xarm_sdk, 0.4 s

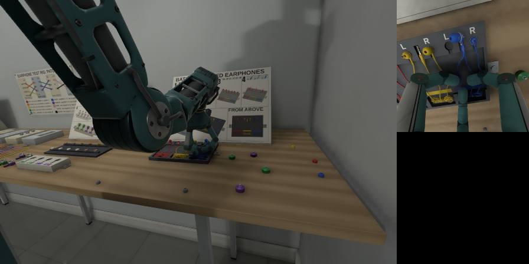R 307 372 8, 0 0 -100, 28 -96 0, 18, tips 0 -17 136, 15 9 136, -16 9 136. Base. Camera 195 -172 255, 20 93 -30, 97 -24 -10
arm.set_servo_cartesian([307.3, 372.3, 8.3, -179.9, -0.1, 16.1])
arm.set_gripper_position(106)
arm.move_thumb(0.0, -16.7, 136.3)
arm.move_index(15.2, 8.8, 136.4)
arm.move_middle(-15.7, 9.1, 136.1)
base.move(0.0, 0.0, 0.0)

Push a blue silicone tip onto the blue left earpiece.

arm.set_servo_cartesian([307.5, 372.5, 7.8, -179.8, -0.1, 16.1])
arm.set_gripper_position(30)
arm.move_thumb(0.0, -9.8, 136.2)
arm.move_index(8.9, 5.5, 136.4)
arm.move_middle(-10.4, 6.3, 136.1)
